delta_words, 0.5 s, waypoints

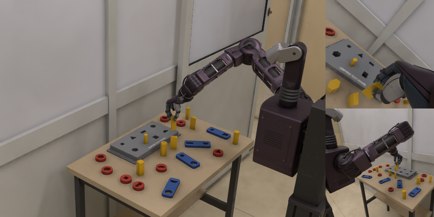R 87 912 1753, 3 100 -4, -74 5 67, 8, tips 13 29 104, 20 49 105, 5 49 105, -8 34 48, -18 35 44. Base. Camera 1051, 2 44 90, 100 -5 0

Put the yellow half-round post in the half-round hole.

R left 26 down 42 away 87 ccw 4 close 8t500512496i499494498m500494497r500501499l500500499 B500500500
